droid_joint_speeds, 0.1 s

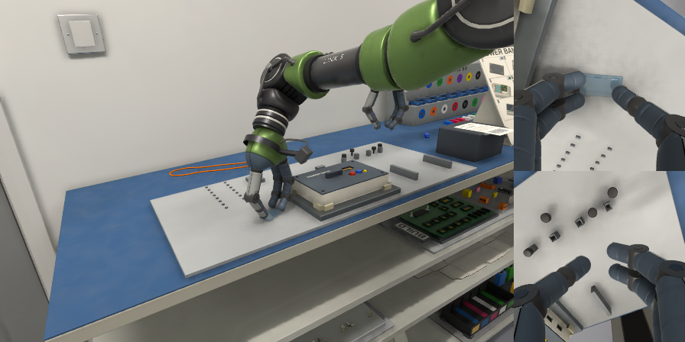R joints -9 -2 95 35 -72 118, 475 -97 104, 1 0 -100, -39 -92 0, 16, tips 0 -17 145, 12 16 146, -12 16 146. L joints 6 -9 89 -38 -94 -70, 366 317 28, 0 0 -100, -40 92 0, 25, tips 0 21 145, 12 -21 146, -12 -21 146. Torso joints 799. Base. Camera -104 566 308, 84 -41 -36, -46 -89 -7

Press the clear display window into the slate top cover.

[0.00, 0.00, 0.00, 0.00, 0.00, 0.00, 0.87, 0.000, 0.000, 0.000, 0.000, 0.000, 0.000, 0.000, 0.000, 0.000, 0.01, -0.06, 0.27, -0.01, -0.17, -0.14, 0.92, 0.000, 0.000, 0.000, 0.000, 0.000, 0.000, 0.000, 0.000, 0.000, 0.000, 0.000, 0.000, 0.00]
